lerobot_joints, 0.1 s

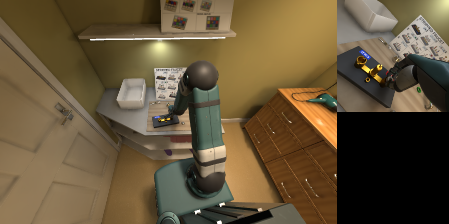R joints 0 34 128 -19 1, 542 19 88, 0 1 -100, 100 0 0, 12, tips 15 33 125, 24 58 126, 6 62 125. Torso joints 655. Base. Head -12 52. Camera 14 157 821, 61 -13 -78, -21 -98 0
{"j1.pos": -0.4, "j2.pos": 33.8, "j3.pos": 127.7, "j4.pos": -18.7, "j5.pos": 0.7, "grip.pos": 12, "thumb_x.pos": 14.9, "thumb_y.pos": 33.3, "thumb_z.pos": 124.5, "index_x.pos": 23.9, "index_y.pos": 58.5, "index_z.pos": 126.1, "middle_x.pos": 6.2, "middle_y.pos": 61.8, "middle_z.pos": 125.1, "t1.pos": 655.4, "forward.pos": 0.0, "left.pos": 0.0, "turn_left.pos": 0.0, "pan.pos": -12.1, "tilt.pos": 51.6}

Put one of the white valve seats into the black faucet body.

{"j1.pos": -0.2, "j2.pos": 34.5, "j3.pos": 127.7, "j4.pos": -19.6, "j5.pos": 2.6, "grip.pos": 0, "thumb_x.pos": 16.3, "thumb_y.pos": 40.5, "thumb_z.pos": 122.7, "index_x.pos": 22.9, "index_y.pos": 53.4, "index_z.pos": 124.6, "middle_x.pos": 6.1, "middle_y.pos": 59.6, "middle_z.pos": 124.3, "t1.pos": 655.4, "forward.pos": 0.0, "left.pos": 0.0, "turn_left.pos": 0.0, "pan.pos": -12.1, "tilt.pos": 51.6}
